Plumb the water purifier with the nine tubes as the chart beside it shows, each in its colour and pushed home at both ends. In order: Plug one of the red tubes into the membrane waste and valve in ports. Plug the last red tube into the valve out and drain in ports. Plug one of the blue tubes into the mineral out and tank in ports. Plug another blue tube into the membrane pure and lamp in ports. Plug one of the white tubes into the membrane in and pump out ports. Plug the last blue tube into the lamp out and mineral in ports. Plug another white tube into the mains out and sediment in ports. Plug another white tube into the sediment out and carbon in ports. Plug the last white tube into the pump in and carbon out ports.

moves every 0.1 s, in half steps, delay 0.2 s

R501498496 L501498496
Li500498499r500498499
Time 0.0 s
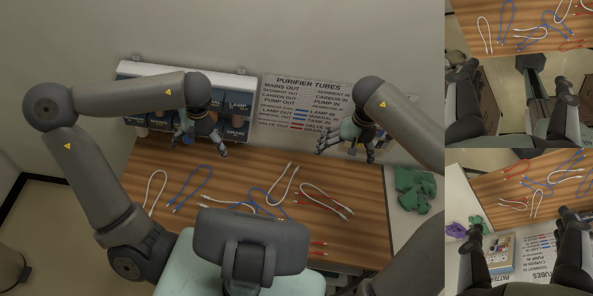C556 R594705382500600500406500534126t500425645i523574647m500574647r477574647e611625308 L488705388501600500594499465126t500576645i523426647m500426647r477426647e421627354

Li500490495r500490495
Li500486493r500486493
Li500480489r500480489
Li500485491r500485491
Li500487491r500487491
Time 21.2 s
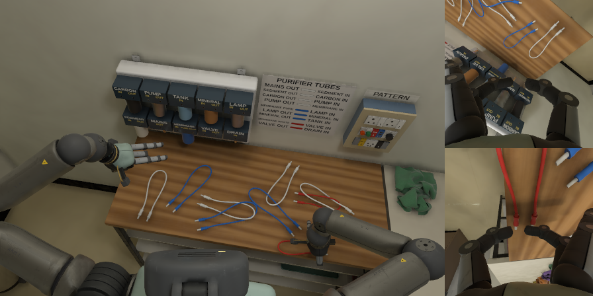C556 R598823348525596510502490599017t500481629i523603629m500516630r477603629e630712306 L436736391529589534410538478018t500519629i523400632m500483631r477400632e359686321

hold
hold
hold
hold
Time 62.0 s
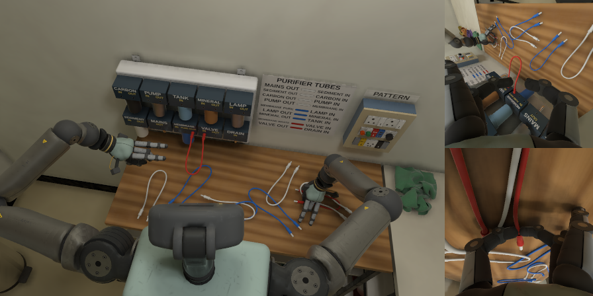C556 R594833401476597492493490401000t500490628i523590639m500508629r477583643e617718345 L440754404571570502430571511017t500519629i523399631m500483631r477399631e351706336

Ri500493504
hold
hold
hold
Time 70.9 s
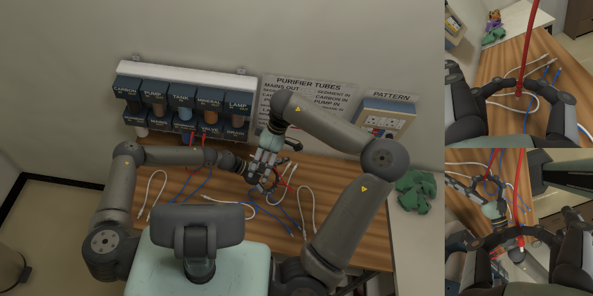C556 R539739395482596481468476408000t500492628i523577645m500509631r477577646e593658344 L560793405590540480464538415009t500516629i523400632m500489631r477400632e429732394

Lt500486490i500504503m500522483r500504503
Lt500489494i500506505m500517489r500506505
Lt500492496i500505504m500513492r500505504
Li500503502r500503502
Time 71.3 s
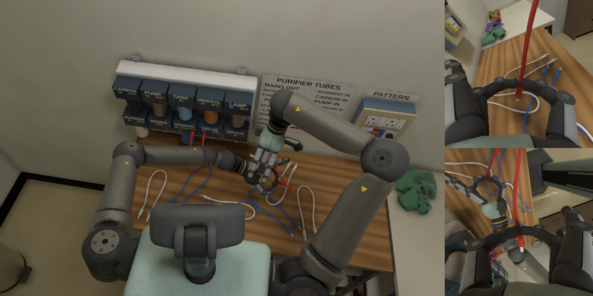C556 R539739395482596481468476408000t500492628i523577645m500509631r477577646e593658344 L560793405590540480464538415001t500513627i523404635m500493629r477404635e429732394

Lt500491496i500503502m500514492r500503502
hold
Li500502501r500502501
hold
Lt500491495i500502501m500515491r500503502
Li500504502r500504502
hold
Li500504502r500502501
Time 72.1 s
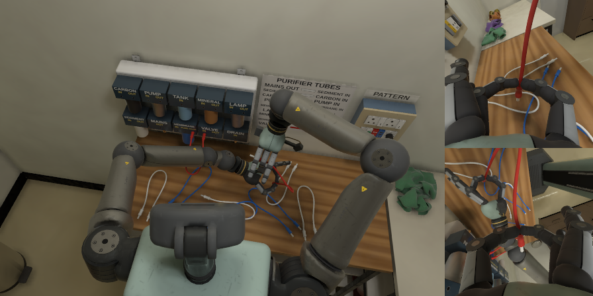C556 R539739395482596481468476408000t500492628i523577645m500509631r477577646e593658344 L560793405590540480464538415001t500512628i523412641m500493630r477412641e429732394

Li500504502r500503501
hold
Li500504502r500503501
Lr500504502
hold
R502502498500506500500 L488494499504502503500
R510508500500514502500 L471484504508506510500
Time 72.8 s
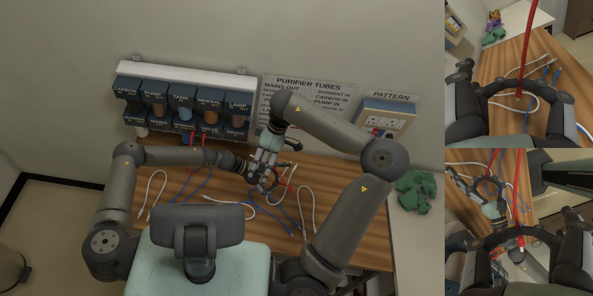C556 R539739395482596481468476408000t500492628i523577645m500509631r477577646e593658344 L560793405590540480464538415001t500512628i523420644m500493630r477420644e429732394

R518514500502522502500 L453474509513512517500
R527520499501528504500 L439466510516518522500t500490494i500501500m500517489
R529524500501530504500 L430464512517520524500e484408507
R528524502501532504500 L430464514517522524500t500488493i500501500m500520487
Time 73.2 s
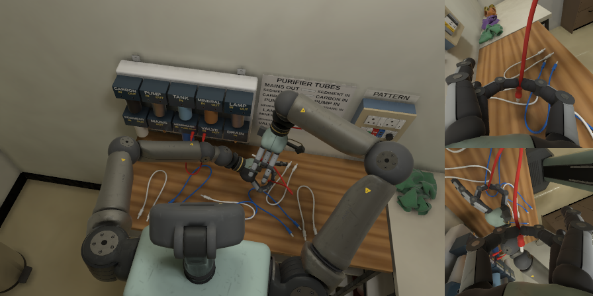C556 R541741396479596483460476412000t500492628i523577645m500509631r477577646e597661343 L554791406586547478457540419001t500512628i523421645m500493630r477422645e426725395

R524524503501534504500 L430466514519522526500t500486491m500522484
R522524505501534504500 L430468512519522526500t500484489m500525480
R520524502501532504500 L434468511517520524500t500482487m500527477
R518522502501532504500 L437470509517520524500t500480486m500529475
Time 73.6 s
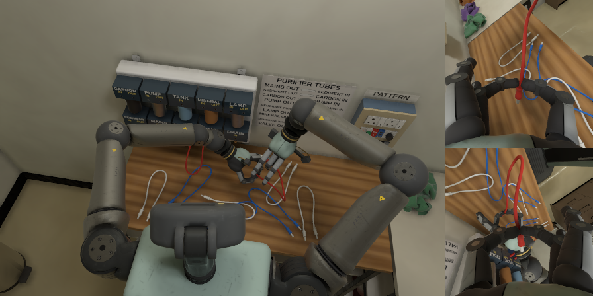C556 R547747397472596489440474424000t500492628i523577645m500509631r477577646e607668340 L538783409571565473438540432001t500512628i523422645m500493630r477422645e422705395

R516524503501534504500 L439474510519522526500e519424486
R513524505503534505500 L443476510519522526500e528426483
R513522505503532505500 L445478509519520526500e530434482
R511522504501532504500 L445482509517520526500e531438480
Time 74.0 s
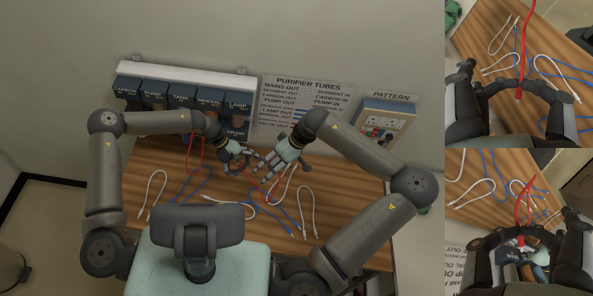C556 R552752398467594497424472441000t500492628i523577645m500509631r477577646e615675336 L524777412554580474422536449000t500511628i523422645m500493630r477422645e422689393

R507524504501532504500 L449484508517520524500t500483488i500501500m500528478r500501500e532450482
R503524505501532504500 L451488508519520524500t500485490i500502501m500524482r500502501e530466486
R503524507501532504500 L453490509519522526500t500488493i500505502m500520487r500504501e536468485
R501524506501532504500 L458494507519520526500t500491494i500503501m500516490r500503501e537476489
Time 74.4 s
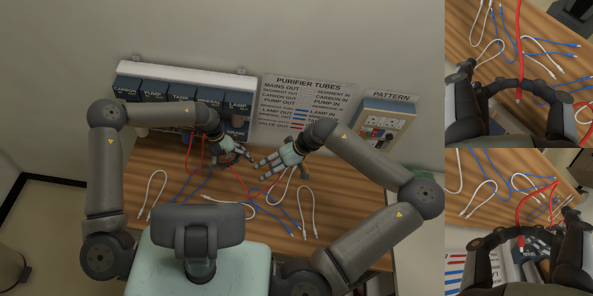C556 R554758400464593507413470461000t500492629i523577645m500509631r477577646e621681332 L512774414534592479410525466000t500511628i523423645m500493630r477422645e427675388

R499522506501534504500 L464498507519520524500t500488493i500500501m500519487r500501500e539480492
R497522505501534504500 L469504504517520524500t500490494i500498499m500517489r500498499e543482491
R494522507501532504500 L471508502517520526500i500498499e544494495
R492524509501532504500 L475512501519520526500r500498499e546498495
